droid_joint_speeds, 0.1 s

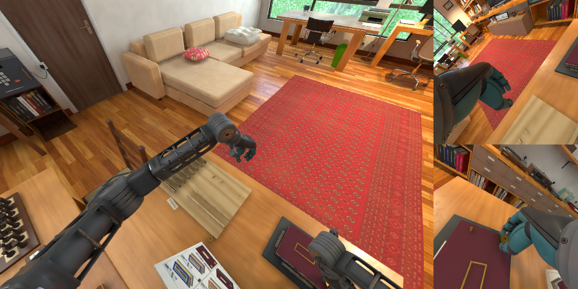R joints 55 53 -89 104 -121 107 -3, 388 -331 75, 1 0 -100, -50 -86 0, 15, tips 14 31 124, 25 62 126, 5 62 125, -10 40 60. L joints 57 22 -47 81 55 -74 -3, 646 72 280, -2 3 -100, -73 68 3, 20, tips 15 -29 125, 24 -64 126, 6 -65 125, -10 -41 66. Torso joints 457. Base. Camera 233 28 819, 62 24 -75, 36 -93 0

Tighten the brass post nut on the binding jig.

[-0.24, -0.03, 0.56, -0.55, 0.96, -0.05, 1.33, 0.99, 0.000, 0.000, 0.000, 0.000, 0.000, 0.000, 0.000, 0.000, 0.000, 0.000, 0.005, -0.014, 0.00, 0.00, 0.00, 0.00, 0.00, 0.00, 0.00, 0.79, 0.000, 0.000, 0.000, 0.000, 0.000, 0.000, 0.000, 0.000, 0.000, 0.000, 0.000, 0.000, 0.000, 0.000, 0.000, 0.00]
